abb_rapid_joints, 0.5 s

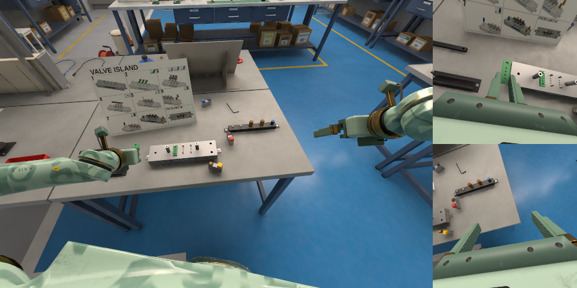R joints 63 67 -57 120 84 -84 -116, 511 -297 241, 54 12 -83, 20 -98 -1, 110. L joints 40 76 -71 129 29 -76 -68, 433 366 114, 68 18 -71, 26 -97 0, 17. Torso joints 351. Base. Camera 136 11 601, 61 9 -78, 15 -99 0
T_ROB_R: MoveAbsJ [62.7,66.9,-57.3,120.2,83.6,-83.5,-116.3], vmax, fine, tool0;
T_ROB_R: g_MoveTo 110.0;
T_ROB_L: MoveAbsJ [40.1,75.9,-71.1,129.1,29.5,-75.6,-67.7], vmax, fine, tool0;
T_ROB_L: g_MoveTo 16.9;
Set_torso [351.0];
Set_base [0.0,0.0,0.0];

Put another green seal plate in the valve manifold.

T_ROB_R: MoveAbsJ [62.7,67.0,-57.3,120.2,83.6,-83.5,-116.3], vmax, fine, tool0;
T_ROB_L: MoveAbsJ [47.6,48.6,-71.9,120.5,39.6,-100.3,-63.1], vmax, fine, tool0;
T_ROB_L: g_MoveTo 0.0;
Set_base [-0.3,0.2,0.0];
